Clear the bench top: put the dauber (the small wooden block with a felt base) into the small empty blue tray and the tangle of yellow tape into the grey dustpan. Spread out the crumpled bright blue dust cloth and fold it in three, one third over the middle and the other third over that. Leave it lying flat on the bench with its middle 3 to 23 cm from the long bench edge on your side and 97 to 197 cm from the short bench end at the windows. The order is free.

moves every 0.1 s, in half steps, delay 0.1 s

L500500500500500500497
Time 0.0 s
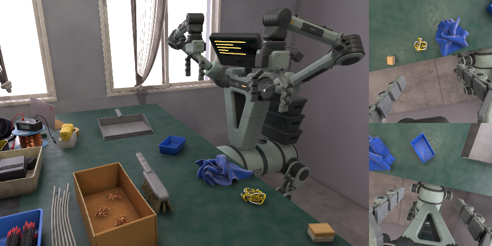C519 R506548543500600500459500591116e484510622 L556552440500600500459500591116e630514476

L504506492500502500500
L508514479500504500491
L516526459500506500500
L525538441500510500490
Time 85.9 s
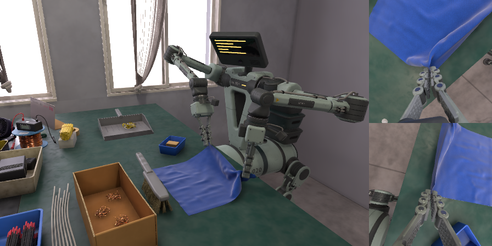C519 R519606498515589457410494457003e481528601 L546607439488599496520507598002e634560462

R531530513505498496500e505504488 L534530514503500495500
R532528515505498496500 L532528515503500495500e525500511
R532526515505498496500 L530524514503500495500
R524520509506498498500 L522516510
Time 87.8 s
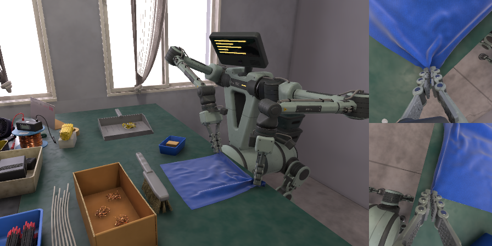C519 R529614502519591462410500455003e483529596 L556616443494600498521503598005e642559466

L505502496
L507502496500500500507
L507504496
L505504496500500500508
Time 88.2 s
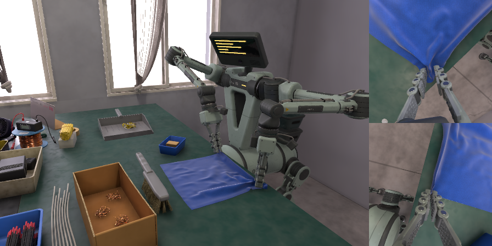C519 R529614502519591462410500455003e483529596 L558616442493600498521503598024e644558467

L507504496
L508504498501500497507
L508504498
L507504496500500500507
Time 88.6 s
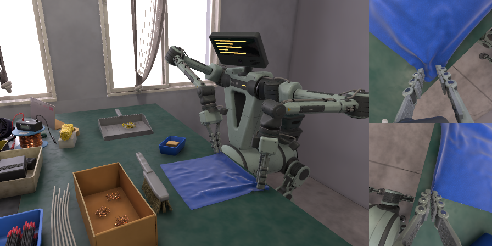C519 R529614502519591462410500455003e483529596 L559616441494600498521503598036e644558467

L509504495
hold
L504502499
hold
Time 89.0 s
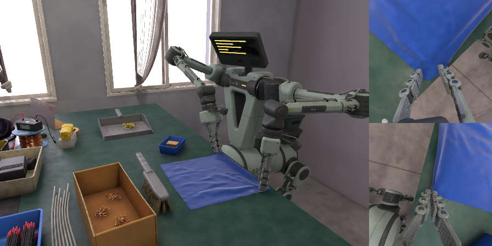C519 R529614502519591462410500455003e483529596 L560616441493600498521503598043e645558468

hold
R502500499500500500509
R504500501
R505498503500500500520
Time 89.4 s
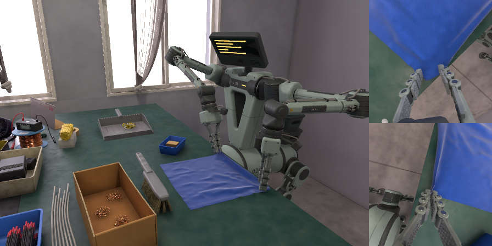C519 R530614502519591462410500455003e483529596 L560616441493600498521503598043e645558468

R505498503
R507500502500500500530
R507500502
R505498503500500500519
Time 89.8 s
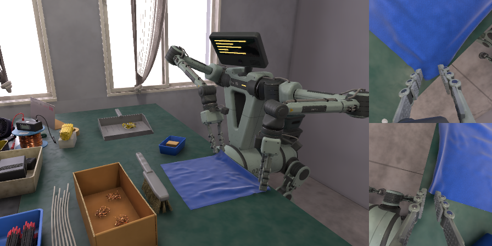C519 R531614502519591462410500455027e483528596 L560616441494600498521503598043e645558468

R505498503
R505500503
R504500501
hold
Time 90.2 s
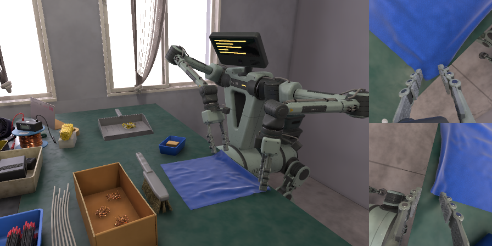C519 R532614503519591462410500455046e484527596 L560616441494600498521503598043e645558468

hold
hold
R499492503 L500492500
R497482505 L500480500
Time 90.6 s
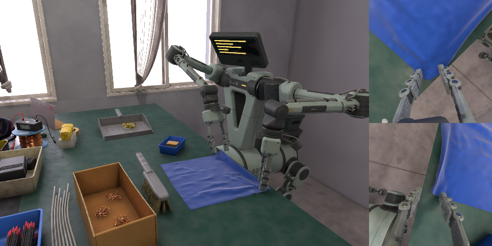C519 R532613503519591462410500456046e484527596 L560615441494600498521503598043e645558468

R494470506 L496464499
R491460505e499484517 L492454496500502500500
R482460497e499486515 L485454492499510498500
R474464490500502500497 L477460488499516496500
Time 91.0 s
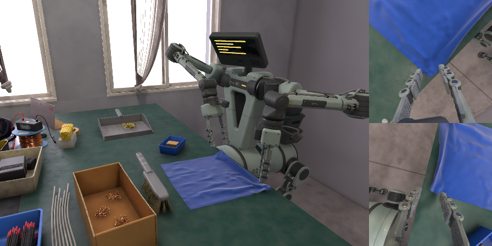C519 R531607504518591462410500456046e483525599 L559607440494600498522503597043e644558467

R466468486 L470466485499518496500
R465468484500502500496 L467470481499520498500
R468470485 L469472481499520498500
R469474487 L471474482499520496500
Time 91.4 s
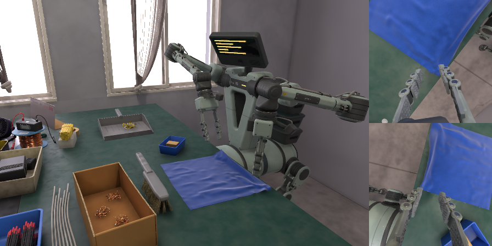C519 R523598501518591462410500457042e482525602 L552599436496600499538503592043e633560461

R475480489 L477480486499516496500
R483486493 L482486491499510498500
R492494496
L497498499
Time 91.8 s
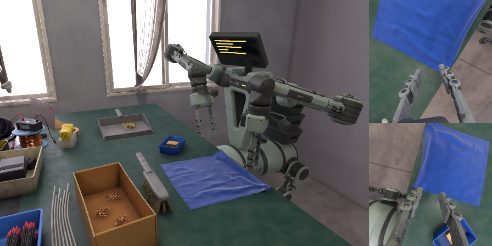C519 R518595499518591462410500457042e481526602 L548596434498600499546502589043e627561459

hold
hold
R490502495 L488502495500506500500
R475502489500502500497e501502496 L475502489500512500497
R460504481 L457504482500518500500
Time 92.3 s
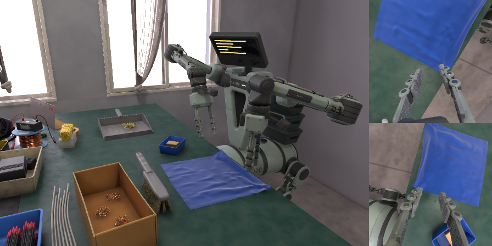C519 R518595498518591462410500457042e481526602 L547595433497600499548502588043e626561458

R452504474501502502500 L445504478499524498500
R445506472 L436506477499528498500
R440506469500504500500e499522484 L433506475499530498500
R438504470500504500500e503520482 L431506476497532499500
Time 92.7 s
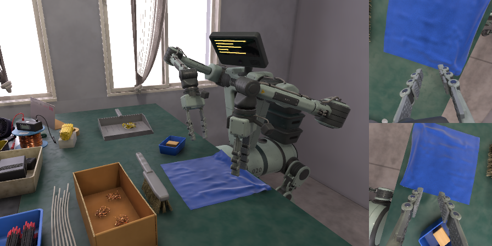C519 R508596493517591463409500458039e480530599 L535597429499600500562501578040e613562455

R440504471e503522478 L429508475498532501500e427498494
R442506470501502502500 L433508473500530500500
R442508468501504502497 L435506473498530501497
R446514469500504500500 L435512475497530499500
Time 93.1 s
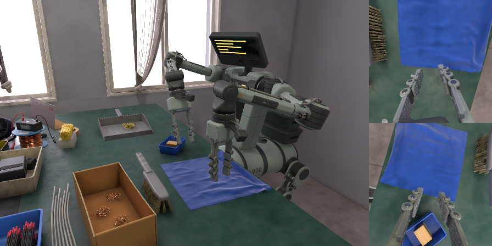C519 R494597487516591463408500460039e481535594 L520598423500600501579500561040e596563453

R447522471 L438520476497528499500
R453540477 L447540479498522501500
R463554483499502503500e507530477 L461556483498516501500
R473550488e505526482 L475552487498510501500
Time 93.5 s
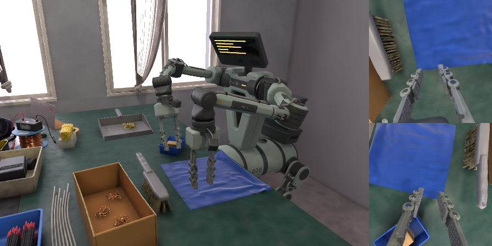C519 R483603481517591463408501461036e483544588 L507603418501600501590499544037e580563455

R482534491e503522489 L483538493498506501500
R491516497 L491518499499504503500
L497506499
hold
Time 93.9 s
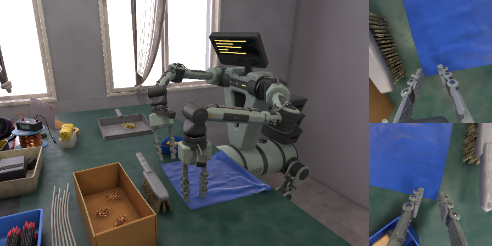C519 R478611478516591462408500462036e484549585 L502612417501600500592499538037e576566456

hold
R499510498 L501508502
R501518496 L503516501
R503522495 L502522499
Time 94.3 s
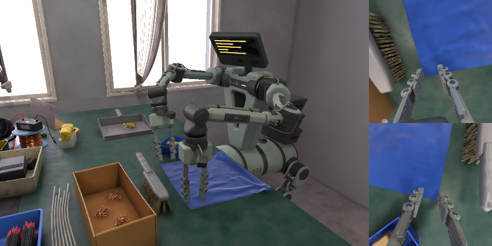C519 R478611478515591462408500462036e484549585 L503612417500600500592500538037e577566455

R501520496 L503520501
R501512497 L503510501
hold
hold
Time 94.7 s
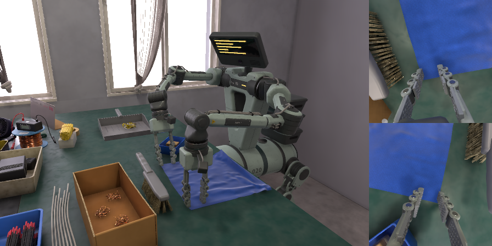C519 R478615478515591462408500462036e484551584 L503616417500600500592500538037e578568455

hold
R499502498 L500502500
R499504498 L500506500
L500508500
R501506497
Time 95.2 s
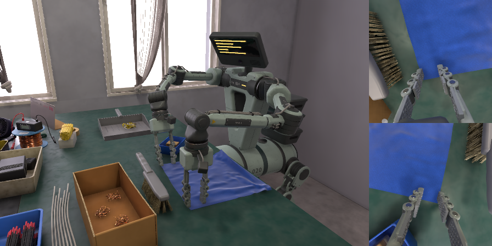C519 R478615477515591462408500462036e484551584 L503616417500600500592500538037e578568455

L500510500
R501508497
hold
hold
L500508500
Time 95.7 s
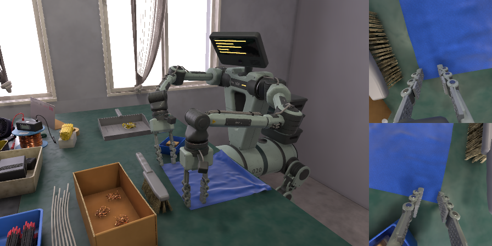C519 R478615477515591462408500462037e484552584 L503616417500600500592500538037e578568455

hold
R501508497500500500496 L500510500499500498495
R499508496 L499510498
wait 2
L499508498
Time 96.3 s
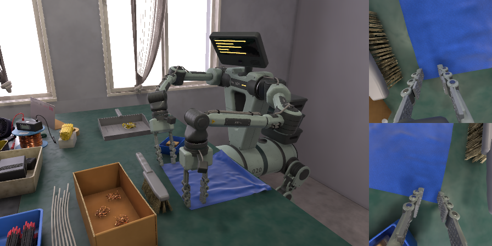C519 R479615477516591462408500462033e485552583 L503616417500600499592500538037e578568455

hold
R499508498500500500494 L500510500502500499495
R497508499
L499510498
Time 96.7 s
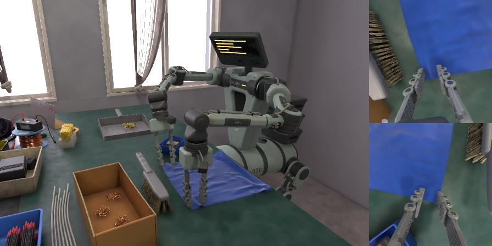C519 R479615477516591462408500462027e485552583 L503616417500600500592500538028e578568455

hold
R497508497501500502496 L499510498499500498495
L497508499
R495508497500500500497
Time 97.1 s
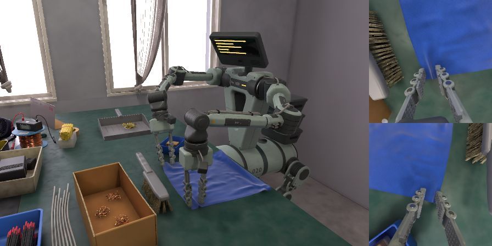C519 R479615477515591462408500462024e485552583 L503616416500600500592500538023e577568455

L500510500
R497510499500500500497 L500510500500500500496
L497510499
R497508499 L497508499502500499497
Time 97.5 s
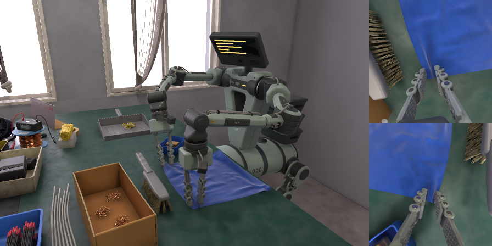C519 R478615477516591462408500462019e485552583 L503616416500600499592500539019e577568455

hold
R497510499503500501495 L500510500500500500497
L499510498
R497508499
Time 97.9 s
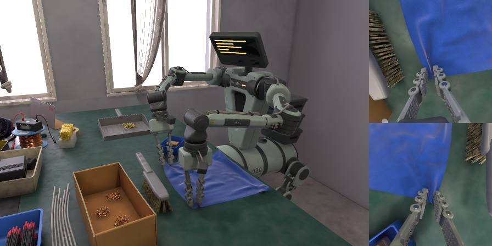C519 R478616477516591462408500462014e485553583 L503616416500600500592500539014e577568455

hold
R497510499500500500496 L497510499499500498496
hold
R496510499500500500497 L499508498502500499497
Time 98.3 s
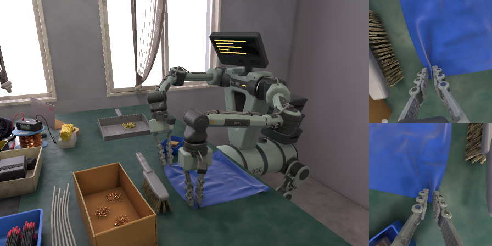C519 R478616477516591462408500462010e485553582 L502616416500600500592500539010e577568455

hold
hold
L497510499
hold
hold
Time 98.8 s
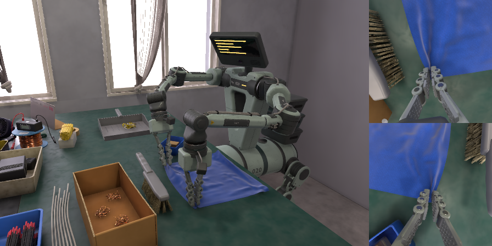C519 R478616477516591462408500461008e485553583 L502616416500600500592500539005e576568456

R496510499 L497510499499500498495
R495510497
L497510499500500500500
hold
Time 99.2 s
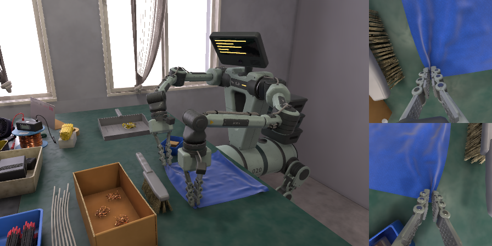C519 R478616476516591462408500461008e485553582 L502616416501600500592500539005e576568456

hold
hold
hold
hold
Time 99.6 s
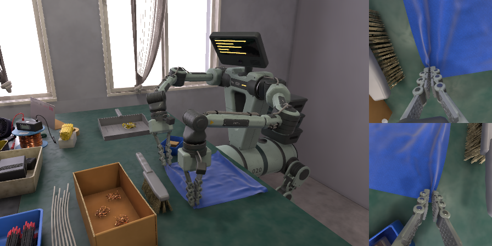C519 R478616476516591462408500461008e485553582 L502616416500600500592500539002e576568456

hold
hold
R496508499
hold
R497510499
hold
hold
hold
hold
hold
L499512498
L499510498
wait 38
R496508499
hold
R497506499 L499508498
hold
R497504499 L499506498
hold
hold
hold
R497500499501500502500 L499502498
R497496499 L497496499499500503500
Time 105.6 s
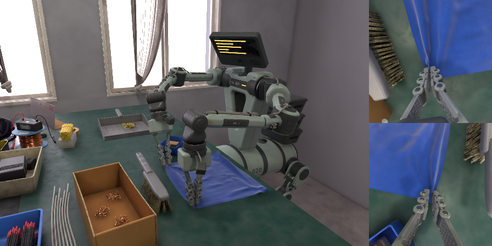C519 R478616476516591462408500462008e485553582 L502616416500600500592500539002e576568456

R495490497499502504500 L495488497
R491482497498502507500 L492482496497502505500
R486484496498500507500 L488482495498502507500
R483486493496500508500 L488484495496500508500
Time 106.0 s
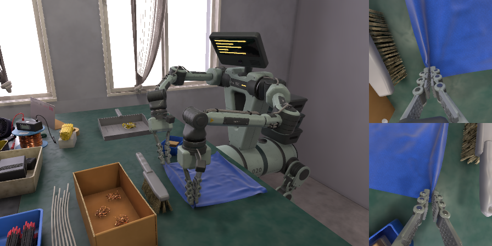C519 R476613476512592462407496462008e486551582 L501614415497600499593503538002e576567456

R482488491496500508500 L488488495496500508500
R483488493496500508500 L490490495496500508500
R487490494497500505500 L491492497498500507500
R490494495499500504500 L493494498
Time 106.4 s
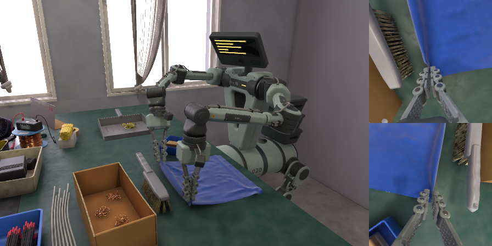C519 R473610474508591459408491462008e486550582 L499611414493600496592508538002e577567455

R495498497499500503500
hold
hold
hold
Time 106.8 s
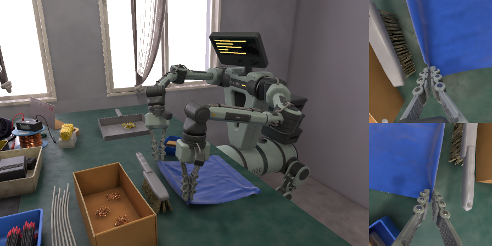C519 R471610474506591459408489462008e486550582 L498610414491600496592510538002e577567455

hold
R503496501 L503496501499500503500
R508490504499500503500 L507490502
R513482506497500505500 L512482505497500505500
R514478506498500507500 L516476505498500507500
